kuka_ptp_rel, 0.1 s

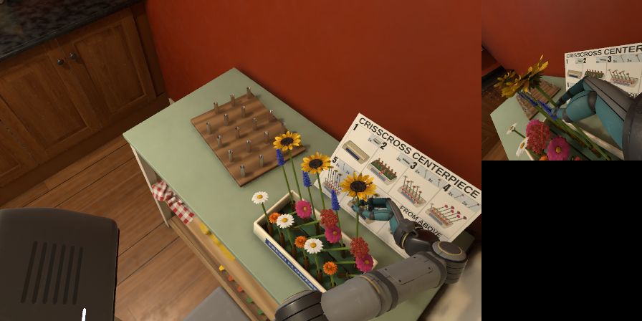R joints 22 24 2 81 63 85 -22, 510 37 292, -35 83 -42, 94 31 -18, 0, tips 13 31 104, 14 45 105, 5 37 57. Torso joints 540. Base. Camera 46 -50 1017, 39 43 -81, 74 -68 -1

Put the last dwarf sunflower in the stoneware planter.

PTP_REL {A1 -0.10, A2 0.51, A3 -0.02, A4 0.30, A5 -0.38, A6 -0.50, A7 -0.77}
